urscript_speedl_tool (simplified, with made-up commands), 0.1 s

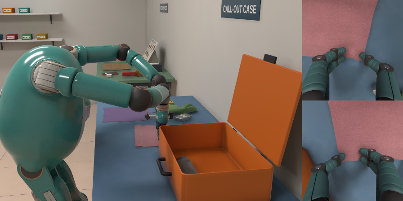R 49 601 1457, 0 100 0, -9 0 100, 34, tips 0 -26 145, 12 25 146, -12 25 146. L 37 601 1661, 0 100 -1, -9 1 100, 33, tips 0 26 145, 12 -24 147, -12 -25 147. Base. Camera 1419, 0 27 96, 100 1 0

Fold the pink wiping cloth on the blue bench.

right: speedl(in_tool([0.000, 0.009, 0.000, 0.00, 0.00, 0.00]), a=5)
right: rq_move(201)
right: set_thumb([0.000, 0.010, 0.000])
right: set_index([0.000, -0.010, 0.000])
right: set_middle([0.000, 0.000, 0.000])
left: speedl(in_tool([0.000, -0.018, 0.001, 0.00, 0.00, 0.00]), a=5)
left: rq_move(206)
left: set_thumb([0.000, -0.010, 0.000])
left: set_index([0.000, 0.020, -0.008])
left: set_middle([0.000, 0.000, 0.000])
set_base([0.000, 0.000, 0.00])
